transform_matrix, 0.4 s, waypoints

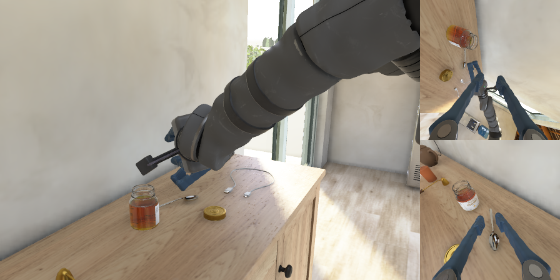R 559 -440 66, 79 20 -58, 25 -97 0, 28. L 583 -258 217, 12 -93 -34, 22 -31 92, 32. Camera 649 480 445, -18 -95 -27, -98 18 0
right matrix: 0.557 0.247 0.793 0.559 0.144 -0.969 0.201 -0.440 0.818 0.002 -0.576 0.066; gripper: 0.028
left matrix: 0.968 0.219 0.120 0.583 0.187 -0.313 -0.931 -0.258 -0.166 0.924 -0.344 0.217; gripper: 0.032

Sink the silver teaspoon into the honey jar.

right matrix: 0.554 0.232 0.800 0.574 0.134 -0.973 0.189 -0.438 0.822 0.003 -0.570 0.016; gripper: 0.020
left matrix: 0.968 0.219 0.120 0.583 0.187 -0.313 -0.931 -0.258 -0.166 0.924 -0.344 0.216
